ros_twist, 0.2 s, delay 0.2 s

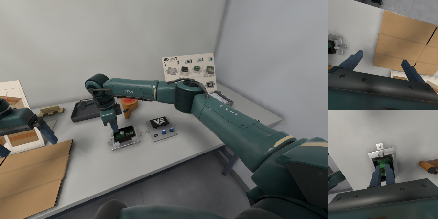R 523 36 85, -1 -1 -100, 100 0 -1, 13. L 464 274 158, 0 0 -100, 0 100 0, 110. Base. Camera 110 -32 466, 73 -29 -61, -37 -93 0

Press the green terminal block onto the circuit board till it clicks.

right_twist: {linear: {x: 0.000, y: 0.000, z: 0.000}, angular: {x: 0.00, y: 0.00, z: 0.00}}
right_gripper: {position: 0.007}
left_twist: {linear: {x: 0.000, y: 0.000, z: 0.000}, angular: {x: 0.00, y: 0.00, z: 0.00}}
left_gripper: {position: 0.110}
cmd_vel: {linear: {x: 0.000, y: 0.000}, angular: {z: 0.00}}
